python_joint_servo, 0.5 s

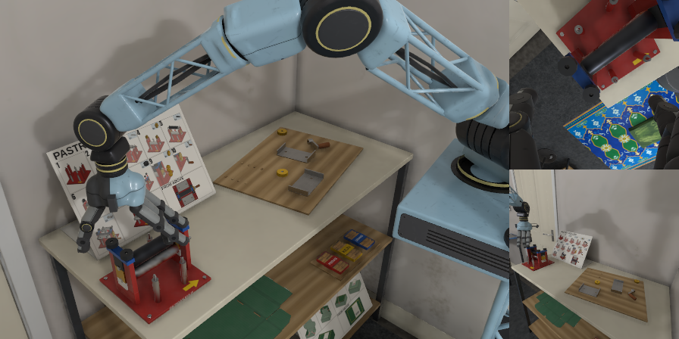R joints -62 51 -31 80 29 57 160, 638 534 1039, 0 0 -100, -72 -70 1, 152, tips 0 -90 176, 30 121 160, 0 87 178, -30 122 160. Torso joints 614. Camera -66 1014 1707, 51 -68 -52, -80 -60 -1
arm.servo_j([-1.077, 0.898, -0.549, 1.402, 0.509, 0.989, 2.785])
arm.gripper.move(0.152)
arm.move_thumb(0.000, -0.090, 0.176)
arm.move_index(0.030, 0.121, 0.160)
arm.move_middle(0.000, 0.087, 0.178)
arm.move_ring(-0.030, 0.122, 0.160)
torso.move(0.614)

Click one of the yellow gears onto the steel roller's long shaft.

arm.servo_j([-0.996, 0.798, -0.546, 1.590, 0.527, 0.916, 2.664])
arm.gripper.move(0.119)
arm.move_thumb(0.000, -0.073, 0.176)
arm.move_index(0.030, 0.125, 0.157)
arm.move_middle(0.000, 0.067, 0.178)
arm.move_ring(-0.030, 0.125, 0.156)
